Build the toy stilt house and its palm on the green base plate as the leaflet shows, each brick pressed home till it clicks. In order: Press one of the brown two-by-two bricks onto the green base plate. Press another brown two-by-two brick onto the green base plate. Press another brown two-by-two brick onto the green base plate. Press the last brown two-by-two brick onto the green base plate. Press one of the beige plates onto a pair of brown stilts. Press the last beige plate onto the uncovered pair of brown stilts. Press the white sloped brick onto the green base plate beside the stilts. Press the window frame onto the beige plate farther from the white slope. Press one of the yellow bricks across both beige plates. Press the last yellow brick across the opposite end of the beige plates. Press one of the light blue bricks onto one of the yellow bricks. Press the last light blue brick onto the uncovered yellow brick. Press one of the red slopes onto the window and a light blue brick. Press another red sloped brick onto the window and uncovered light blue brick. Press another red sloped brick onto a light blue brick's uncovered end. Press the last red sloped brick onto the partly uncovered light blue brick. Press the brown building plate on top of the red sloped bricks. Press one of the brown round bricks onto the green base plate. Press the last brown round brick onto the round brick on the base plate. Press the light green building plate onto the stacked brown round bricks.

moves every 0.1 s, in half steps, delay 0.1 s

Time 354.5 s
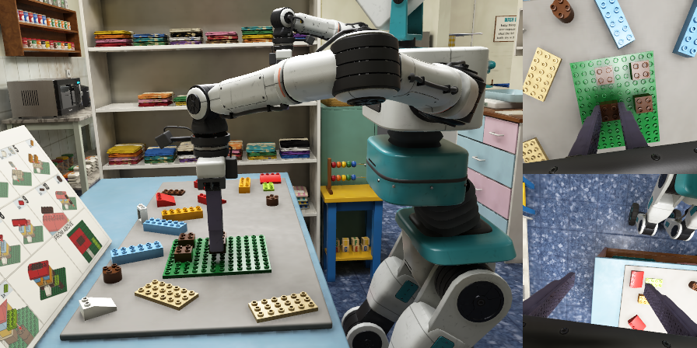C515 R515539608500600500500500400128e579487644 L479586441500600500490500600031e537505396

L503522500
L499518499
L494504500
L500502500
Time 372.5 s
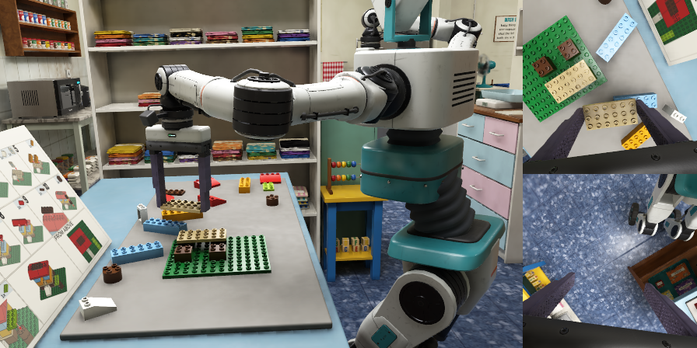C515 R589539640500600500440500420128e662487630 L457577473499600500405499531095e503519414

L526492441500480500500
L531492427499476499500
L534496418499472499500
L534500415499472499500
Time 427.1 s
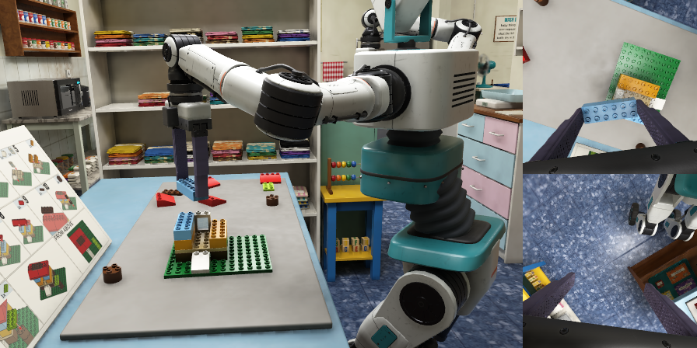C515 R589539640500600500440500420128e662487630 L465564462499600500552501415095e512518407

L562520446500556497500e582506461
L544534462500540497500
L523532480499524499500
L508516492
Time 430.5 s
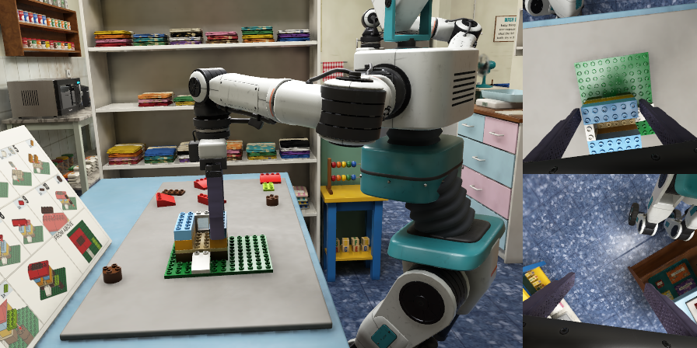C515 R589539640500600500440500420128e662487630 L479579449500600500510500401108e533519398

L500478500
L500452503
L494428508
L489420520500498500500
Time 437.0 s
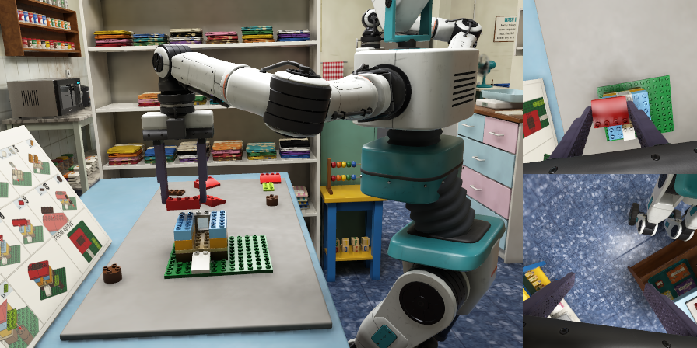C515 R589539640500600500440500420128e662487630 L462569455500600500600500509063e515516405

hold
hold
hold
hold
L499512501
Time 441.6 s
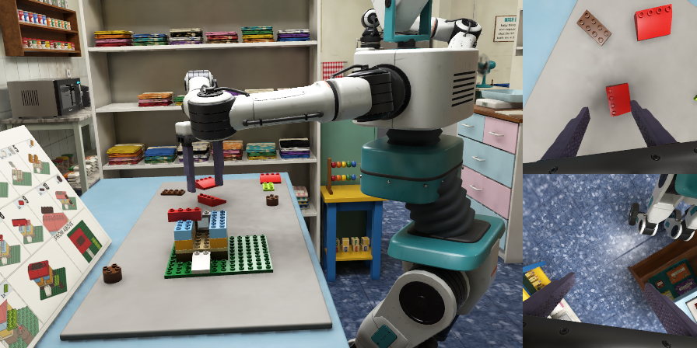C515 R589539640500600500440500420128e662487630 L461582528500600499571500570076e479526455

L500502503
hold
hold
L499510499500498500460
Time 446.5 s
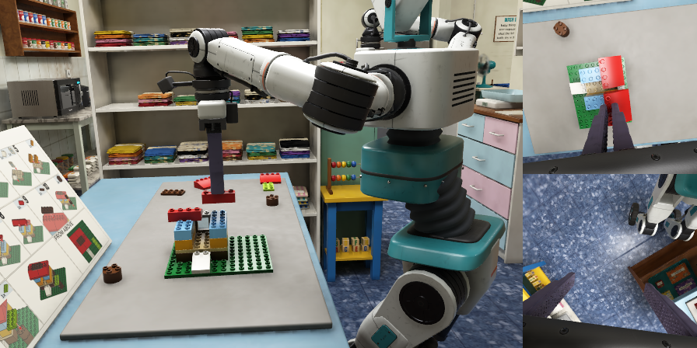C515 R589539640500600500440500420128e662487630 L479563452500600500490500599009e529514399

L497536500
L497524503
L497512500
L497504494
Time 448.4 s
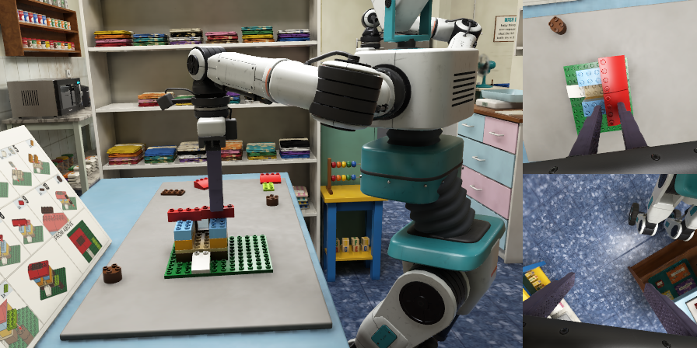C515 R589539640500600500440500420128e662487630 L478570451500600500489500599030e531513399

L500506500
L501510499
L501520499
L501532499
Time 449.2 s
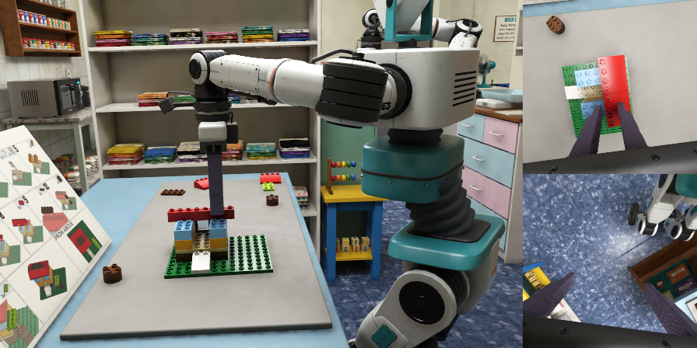C515 R589539640500600500440500420128e662487630 L478571451499600502489498599030e533513398

L501494499e493506501
L501494499
hold
hold
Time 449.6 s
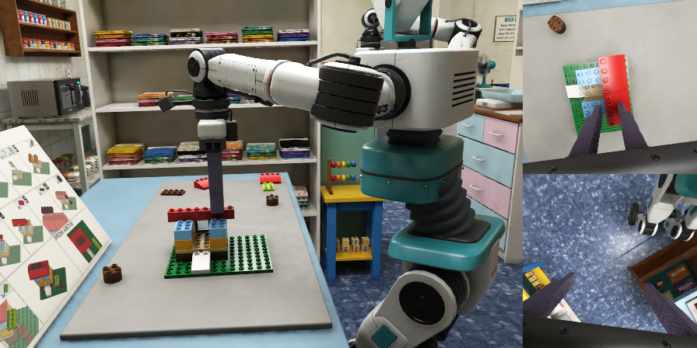C515 R589539640500600500440500420128e662487630 L479570451500600500489500599030e532514399

L499476504500500500540
L497454514500500500540
L490458547500508500540
L483476582499516499540
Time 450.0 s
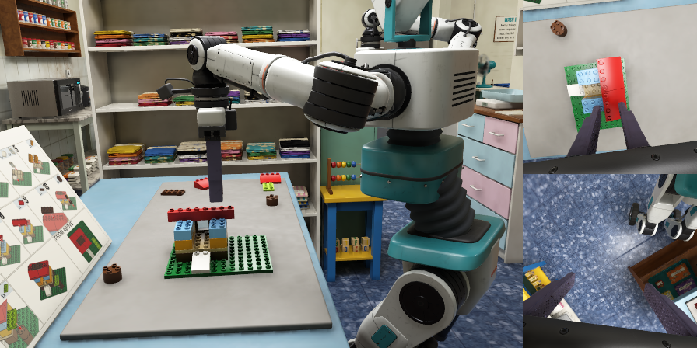C515 R589539640500600500440500420128e662487630 L478565452500600501489499599033e529514399

L480494602499520499525
L479506606500520500500
L480512605501522501500
L480514605501522501500
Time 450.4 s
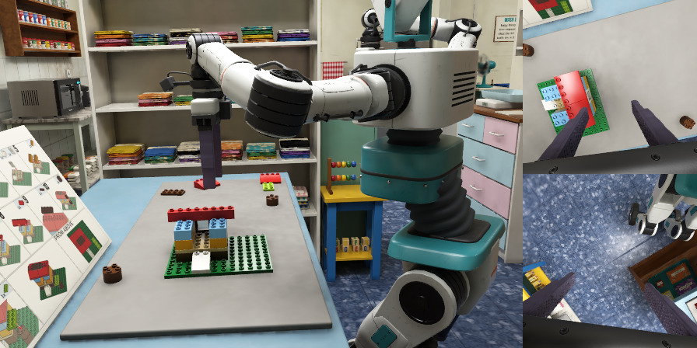C515 R589539640500600500440500420128e662487630 L474563473500600500503500600080e509517410

L480516605500522500500
L480518605500522500500e428518583
L480520605501522501500e439514586
L477518605501522501500e446512590
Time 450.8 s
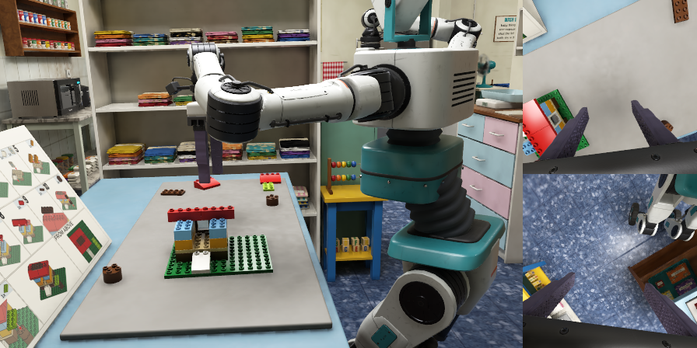C515 R589539640500600500440500420128e662487630 L469567498500600499522501598080e491521427

L479518603501522501500
L480516605501522501500
L480518605503524500500e470496589
L477518605503524500500e477492590
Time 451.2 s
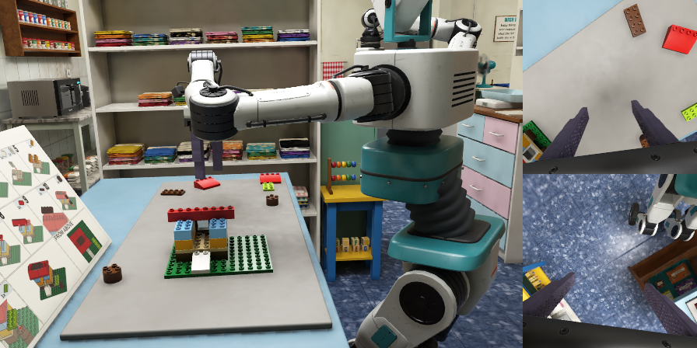C515 R589539640500600500440500420128e662487630 L465571521501600499538500593080e480524448

L477516605501522501500e483494596
L480518605501522501500e490502600
L479520603503522503500e497504599
L477520605503522503500
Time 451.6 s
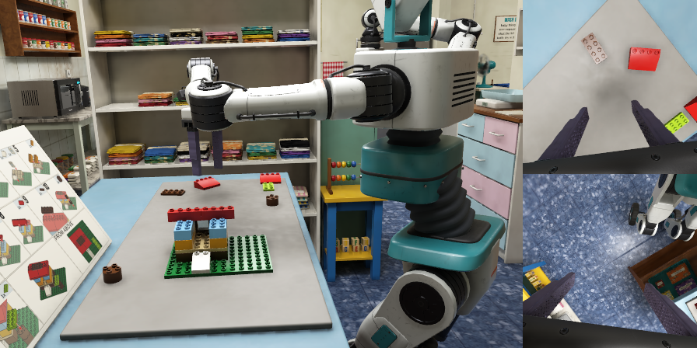C515 R589539640500600500440500420128e662487630 L461575544501600499553500585080e476523470

L477524602503522503500
L479526598501520501500
L483528576501516501500
L486528554503512503500
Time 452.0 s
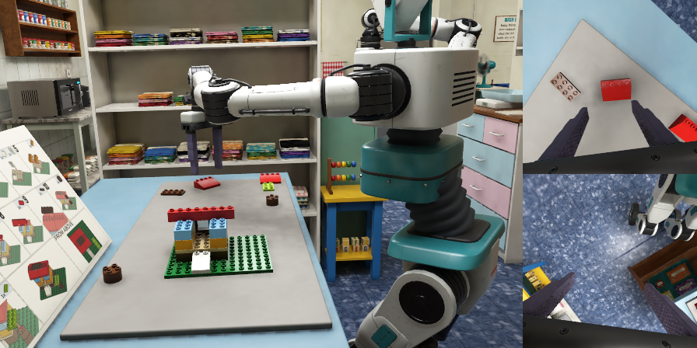C515 R589539640500600500440500420128e662487630 L457580566501600499566500575080e479523493

L490518527
hold
hold
hold
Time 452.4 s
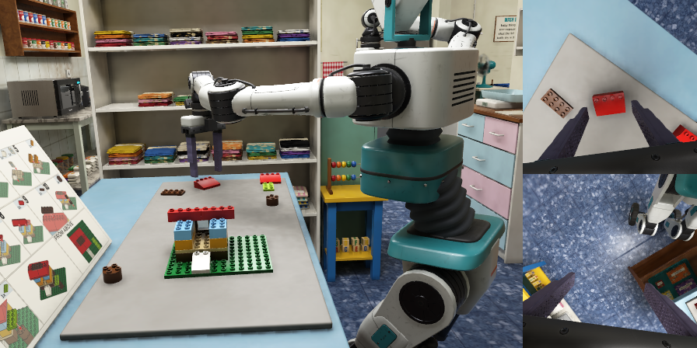C515 R589539640500600500440500420128e662487630 L455583571500600500569500573080e482524501

hold
hold
L500520500
L500540500
L500542500
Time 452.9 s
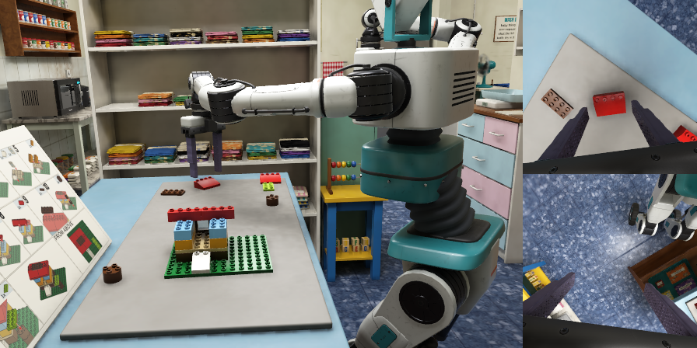C515 R589539640500600500440500420128e662487630 L455584571500600500568500573080e482525501

L500530500
L500514500
L500504500
hold
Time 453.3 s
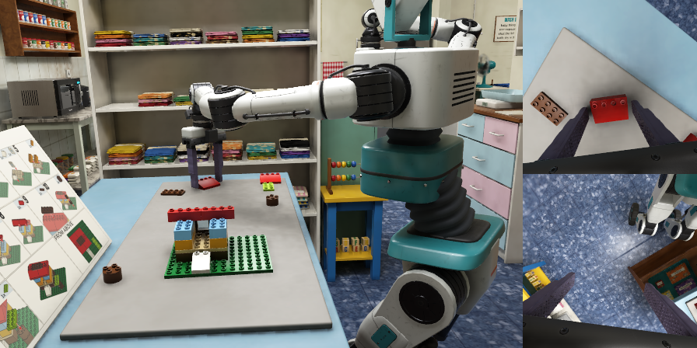C515 R589539640500600500440500420128e662487630 L455591571500600500568500573080e482528500

hold
L500500500500502500460
L500500500500502500460
L500500500500500500460
hold
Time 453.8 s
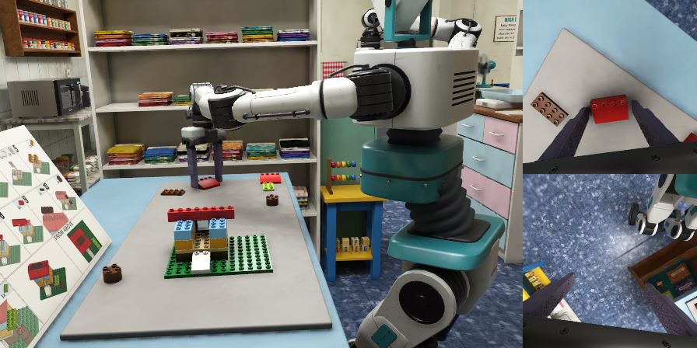C515 R589539640500600500440500420128e662487630 L455591571500600500569500572080e482528500

hold
L500500500500500500460
L500500500500500500490
L500500500500500500490
L501486499500500500490
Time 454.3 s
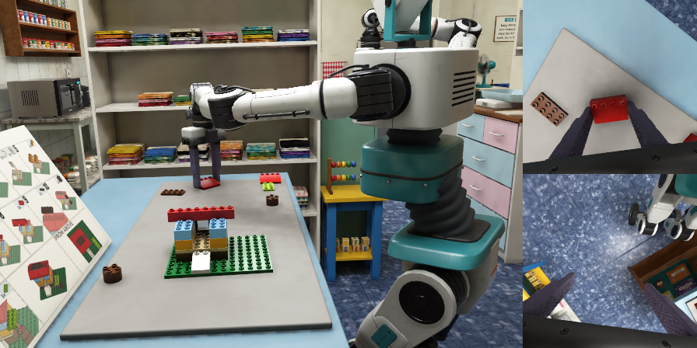C515 R589539640500600500440500420128e662487630 L455591571500600500569500573063e482528500

L501464496
L501448476500502500500
L503446441499508499500
L503452412499514499500
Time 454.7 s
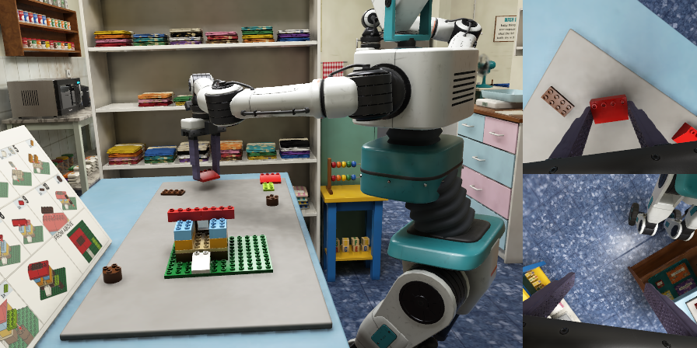C515 R589539640500600500440500420128e662487630 L455583567499600500570500571063e481525498

L507464400500516497500
L509472395499516499500
L507478394499518499500
L507480394499518499500
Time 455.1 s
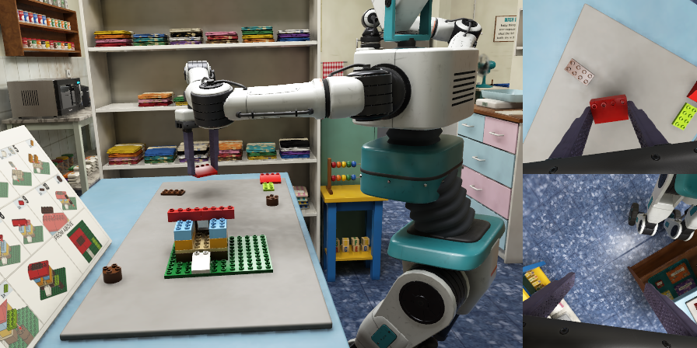C515 R589539640500600500440500420128e662487630 L457575545499600501578501563063e476523476

L507482394499516496500
L509482393497516497500
L509482393499516499500
L507484394499518499500
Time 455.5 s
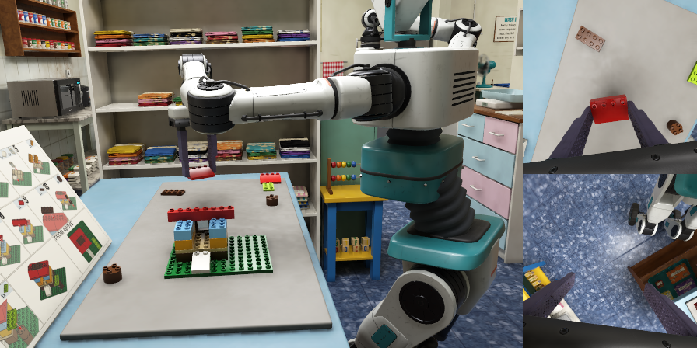C515 R589539640500600500440500420128e662487630 L458571522499600501585500552063e478522455

L506484393499518499500
L506482393499516499500
L507482394499516499500
L509482395499516499500
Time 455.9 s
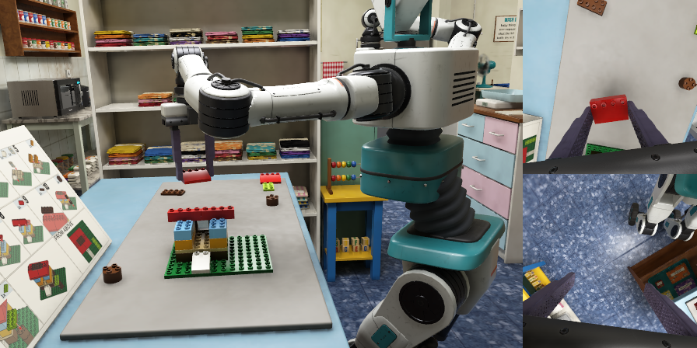C515 R589539640500600500440500420128e662487630 L460567499499600501591500541063e486521434

L507482394499516499500
L507482394499518499500
L507482394499518499500
L506484395499516499500
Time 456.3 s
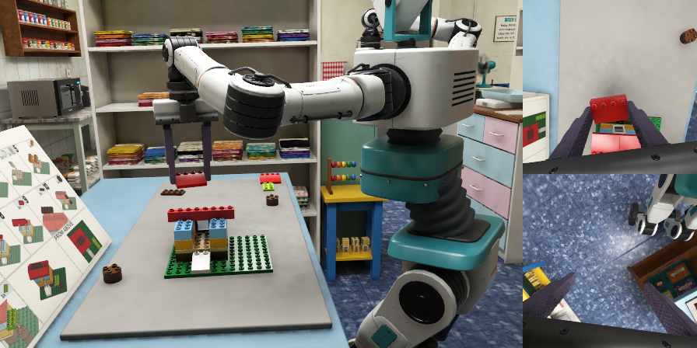C515 R589539640500600500440500420128e662487630 L461563476500600500596500528063e499518417

L506486395500516500500
L507492394500516500500e567500453
L507500394497516500500
L504512411497514500500
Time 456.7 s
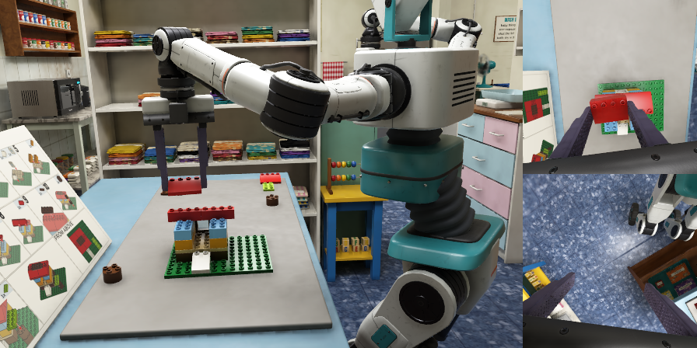C515 R589539640500600500440500420128e662487630 L463561453500600501599500517063e514517406

L504528439499510499500
L501528467
L500514486499502501500
hold
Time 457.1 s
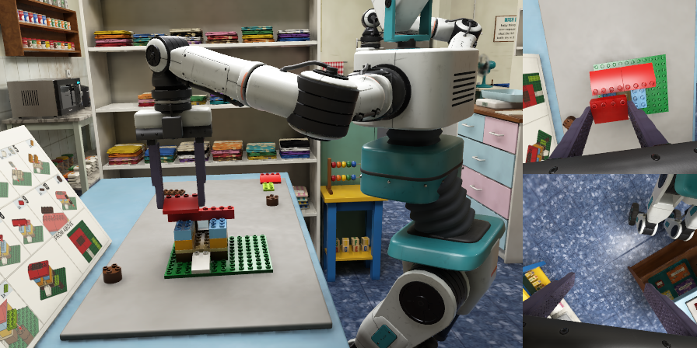C515 R589539640500600500440500420128e662487630 L463565441501600500599499511063e524517401

hold
hold
L500520503
L501538507
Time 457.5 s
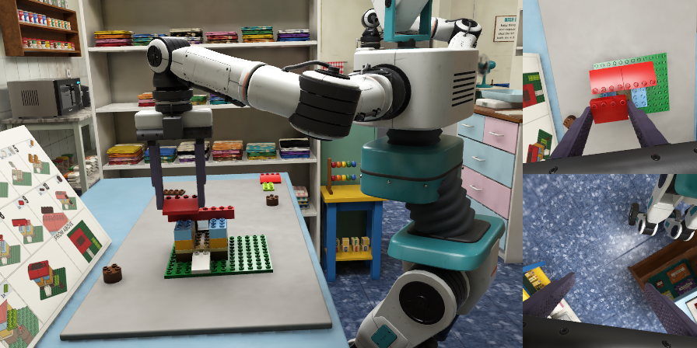C515 R589539640500600500440500420128e662487630 L463566441500600500600500510063e525517401

L503536506
L504524504
L500512503
L494504503
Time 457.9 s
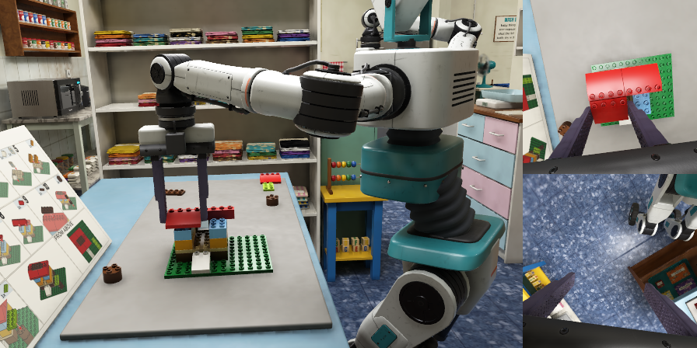C515 R589539640500600500440500420128e662487630 L464573442500600500599500510063e526516400

L493502501
L492502500
L497504500
L501510501
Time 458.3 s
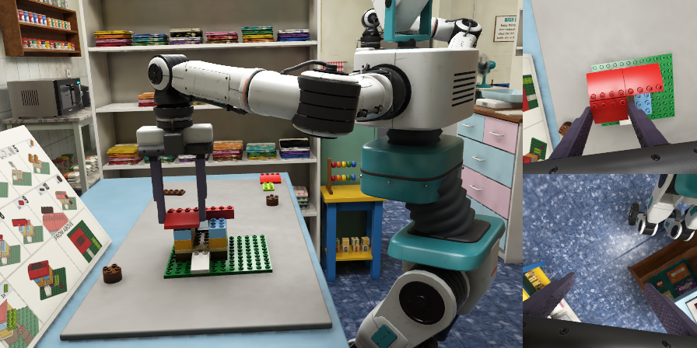C515 R589539640500600500440500420128e662487630 L463573442500600500600500510063e525516401

L503520500
L501530501
L501528501
hold
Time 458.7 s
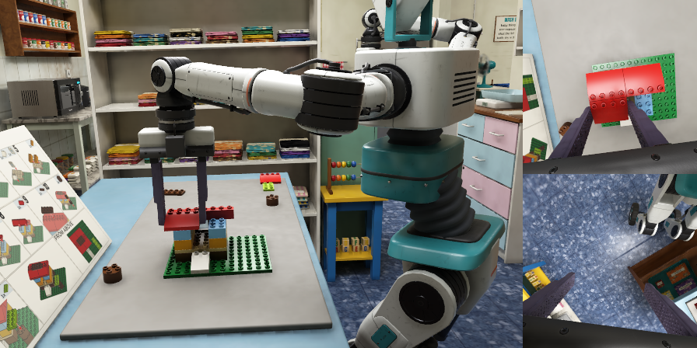C515 R589539640500600500440500420128e662487630 L463574442499600500599501510063e526516400

L503514500
L503506500
L503504500
hold
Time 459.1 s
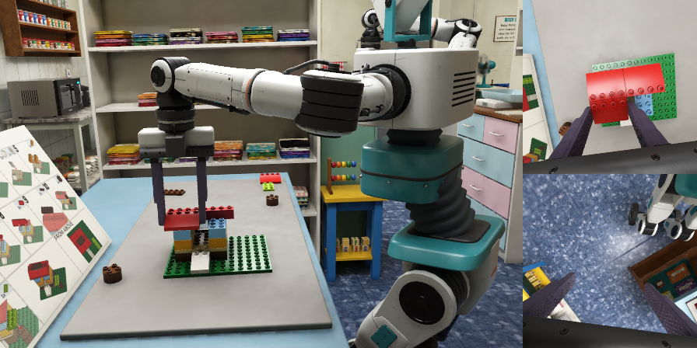C515 R589539640500600500440500420128e662487630 L463574442499600500599501510063e526516400

hold
L503504500500500497513
hold
hold
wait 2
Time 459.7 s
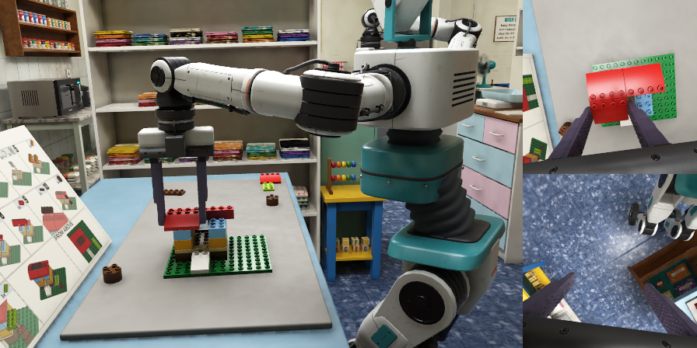C515 R589539640500600500440500420128e662487630 L463574442499600500599501510074e526516400

hold
L500494500
L500474500
L501454504
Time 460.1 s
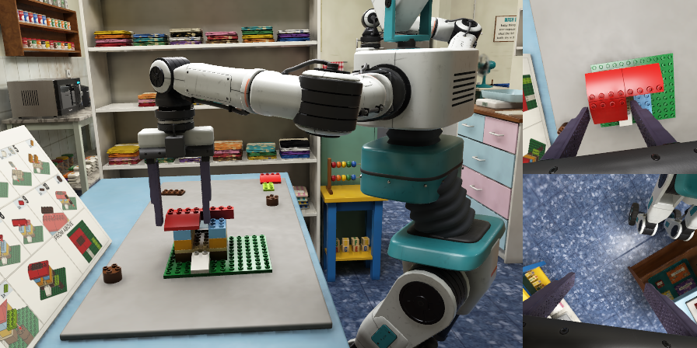C515 R589539640500600500440500420128e662487630 L464573442500600500599500510076e526516401

L506438525500494500500e477508508
L513434550500488500500e465510515
L518454575500482500500
L525480593500474500500
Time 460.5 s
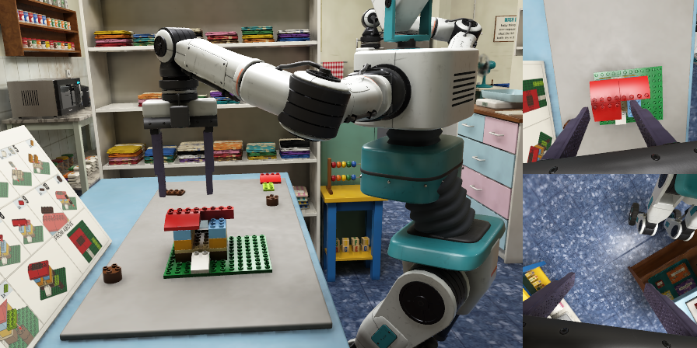C515 R589539640500600500440500420128e662487630 L465560449499600500599501516076e521517402

L527498600501468499500
L528508602501468499500
L528514602501468499500
L528516602501468499500
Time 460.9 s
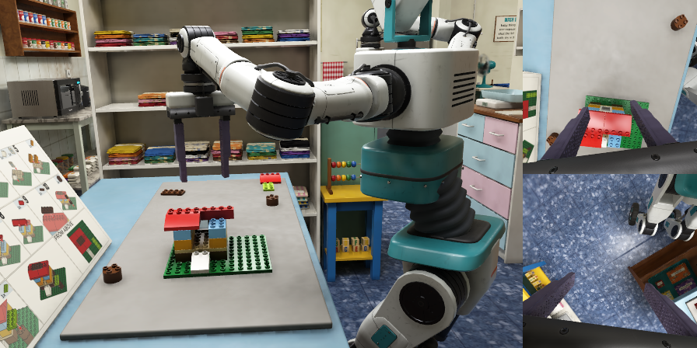C515 R589539640500600500440500420128e662487630 L471560468500600500593500535076e509517409

L528518599501468499500
L528518599500468500500
Re499500501 L527518600500470500500e439504572
L527516600501470499500
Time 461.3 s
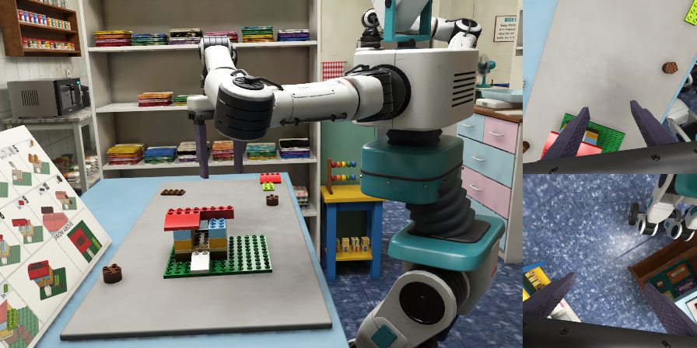C515 R589539640500600500440500420128e662487630 L478564493500600499581500559076e495519422

L527514600503468500500
L527518600501468501500
L527518600500468500500
L528518599501468499500
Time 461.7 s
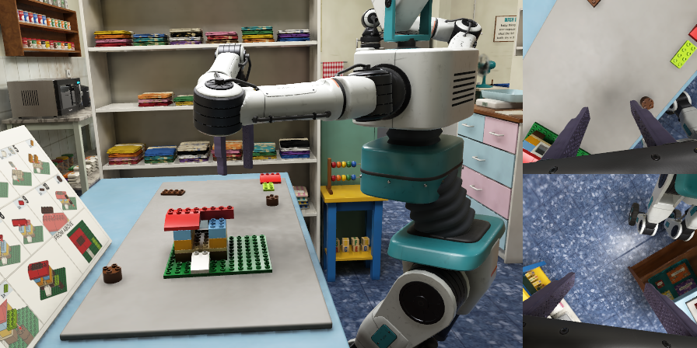C515 R589539640500600500440500420128e662487630 L483568515500600499565501576076e483521441

Re501500499 L527516600503468500500e474502596
L527516600501468501500e480496596
L527516600501468501500e486484596
L527516600501468501500e494486596
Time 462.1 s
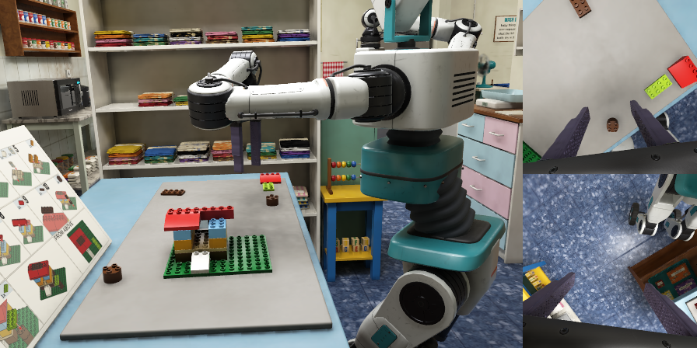C515 R589539640500600500440500420128e662487630 L489571537500600499544501590076e477521463

L527516600503470500500e501494598
L527518600503470500500e508500596
L527518600501468501500
L527518600503468500500
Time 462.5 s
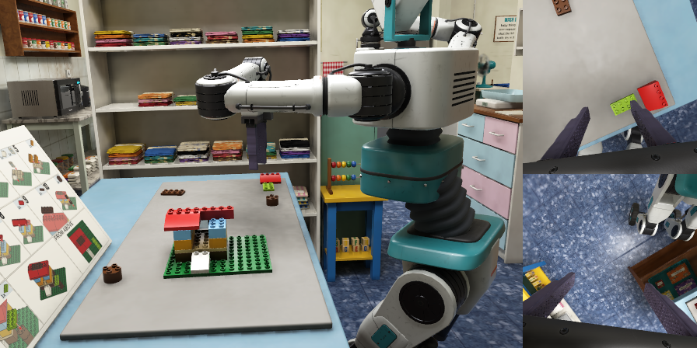C515 R589539640500600500440500420128e662487630 L495575559500600499522501598076e477519485

L527522598503470500500
L524526592501472501500
L518528575501476501500
L513528550503484500500
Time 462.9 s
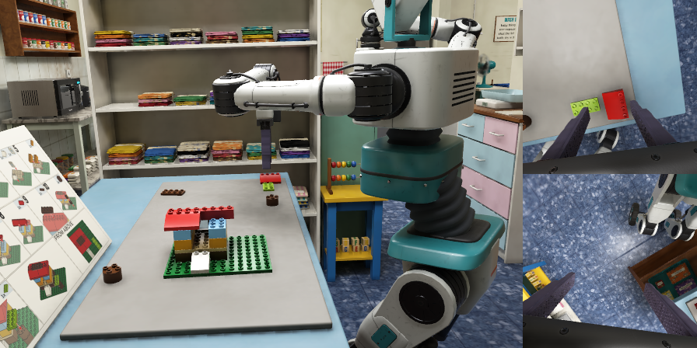C515 R589539640500600500440500420128e662487630 L501579577500600499502501600076e483521506

L504518524503492500500
hold
hold
hold
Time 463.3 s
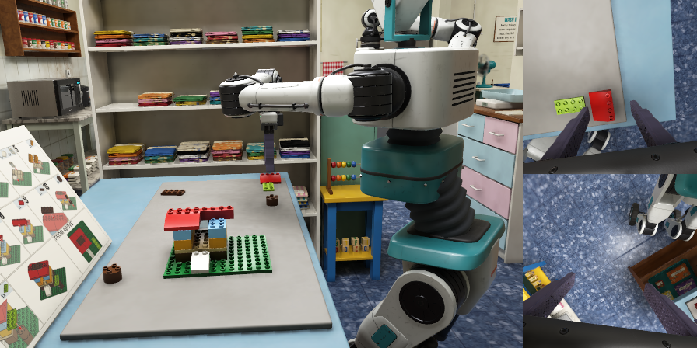C515 R589539640500600500440500420128e662487630 L502583584500600500494500600076e487522511

L501510499500500500460
L501522499500500500460
L501522499500500500460
L500516500
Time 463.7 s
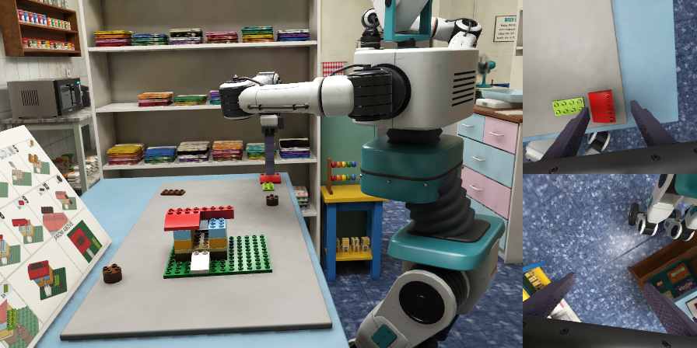C515 R589539640500600500440500420128e662487630 L502585584500600500494500600076e486523511

L500508500500500500470
hold
hold
hold
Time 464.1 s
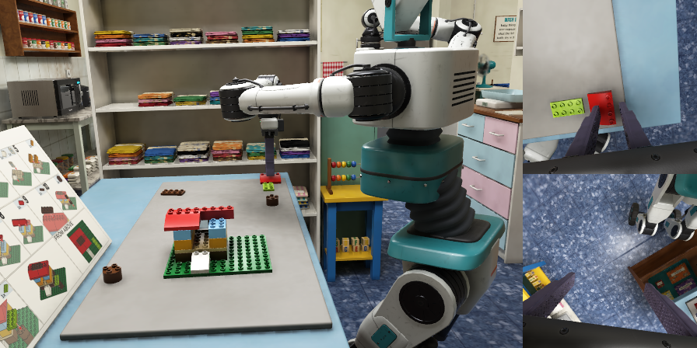C515 R589539640500600500440500420128e662487630 L503588584500600500494500600032e486524511

hold
hold
L497500500500500500475
hold
L500500500
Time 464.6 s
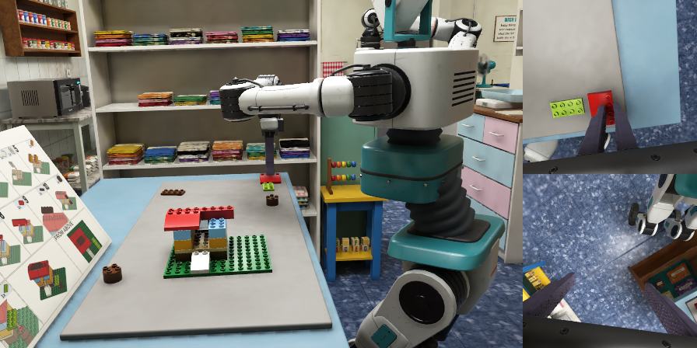C515 R589539640500600500440500420128e662487630 L502587584500600500494500600009e486524511

hold
L501488499
L499466496
L496450476
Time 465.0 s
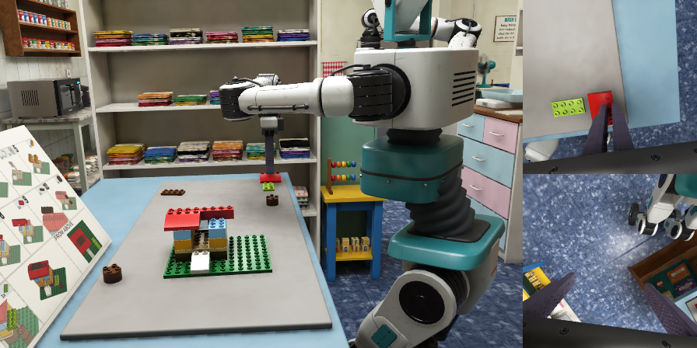C515 R589539640500600500440500420128e662487630 L502586584500600500494500600009e486524511

L492446443
L486452418
L483464404
L483474398
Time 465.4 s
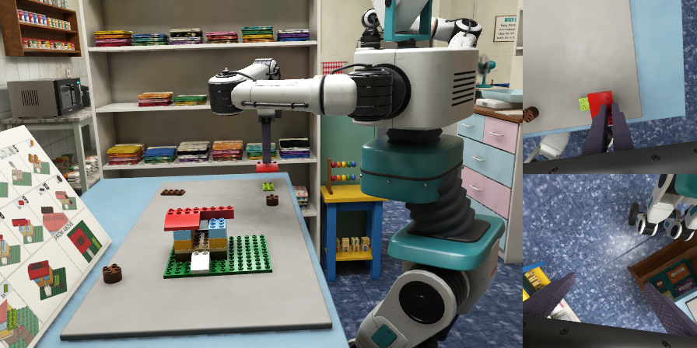C515 R589539640500600500440500420128e662487630 L501576573500600501494499600009e481519501

L483478395499498499500
L483480395
L485482397
L483484398
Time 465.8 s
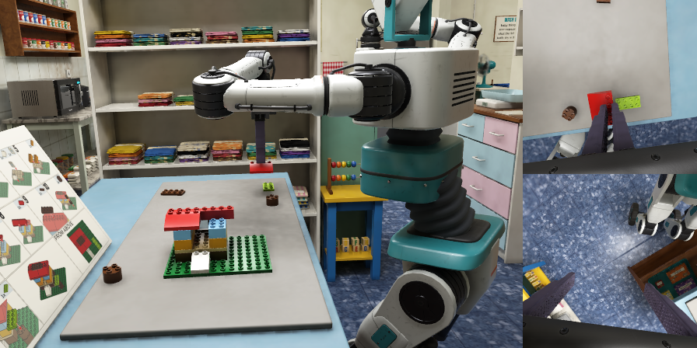C515 R589539640500600500440500420128e662487630 L496570548500600502493498600009e476518479

L483484395
L483484395
L483484395497498500500
L483484395
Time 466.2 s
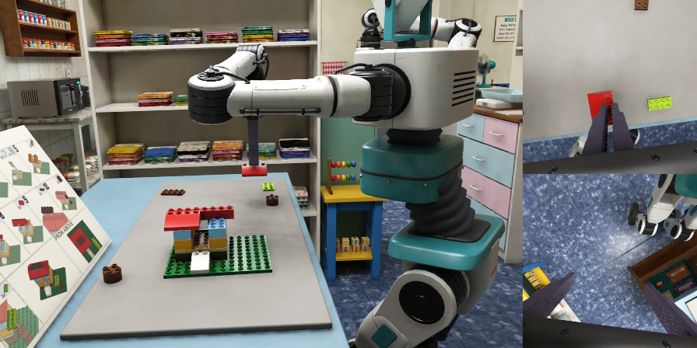C515 R589539640500600500440500420128e662487630 L493566526500600501493499600009e478518457

L482484397
L482484397
L485484397499498499500
L485484397
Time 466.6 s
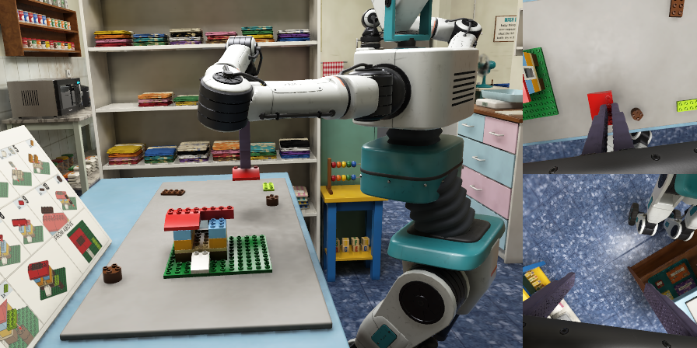C515 R589539640500600500440500420128e662487630 L489563503499600501492499600009e487518434

L482484397
L482482397
L483482398
L483484398e575504442
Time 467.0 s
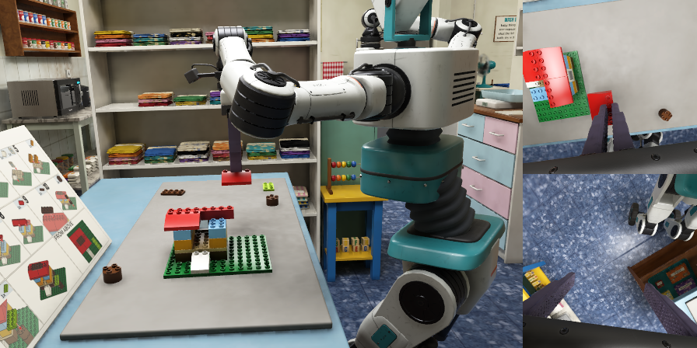C515 R589539640500600500440500420128e662487630 L485559484500600501492499600009e503517414

L482488397497498500500e572510451
L482496397e575506459
L485504400e582488463
L486514415e576476469
